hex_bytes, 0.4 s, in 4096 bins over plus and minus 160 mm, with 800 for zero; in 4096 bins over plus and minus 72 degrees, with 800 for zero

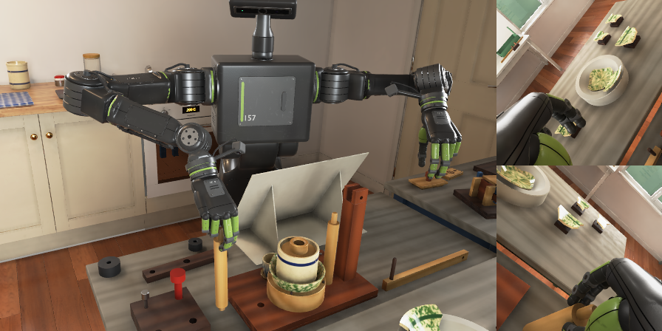R -42 494 796, -1 100 0, 52 0 -86, 19, tips 16 27 124, 24 60 125, 6 63 126, -10 41 57, -21 40 52. L 447 385 974, 0 100 0, -5 0 100, 54, tips 15 -12 124, 24 -81 126, 6 -82 125, -10 -40 66, -22 -39 60. Base. Camera 1483, 1 37 93, 100 -3 0

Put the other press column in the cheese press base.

C0984F82780D7FE6EAF2F8008008008008008008008008007FF8147FA7F98107FF7FA8008028008008006EE800800800800800800800800800800800800800800800800800800
